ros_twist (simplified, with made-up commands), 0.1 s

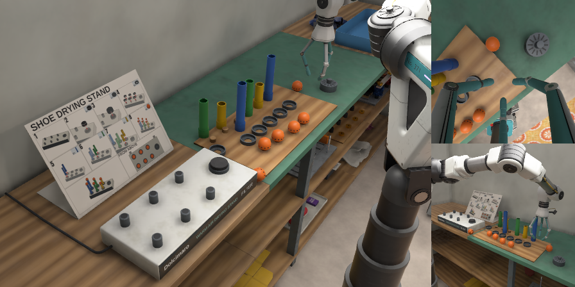R -10 -742 947, 1 1 -100, -89 46 0, 46, tips 0 -30 199, 25 15 199, -25 15 199. Base. Camera 578 773 1742, -10 -80 -58, -99 12 1

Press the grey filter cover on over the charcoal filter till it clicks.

twist: {linear: {x: -0.162, y: -0.165, z: -0.003}, angular: {x: 0.00, y: 0.00, z: 0.00}}
gripper: {position: 0.047}
thumb: {thumb_x: 0.000, thumb_y: 0.000, thumb_z: 0.000}
index: {index_x: 0.000, index_y: 0.000, index_z: 0.000}
middle: {middle_x: 0.000, middle_y: 0.000, middle_z: 0.000}
cmd_vel: {linear: {x: 0.000, y: 0.000}, angular: {z: 0.00}}
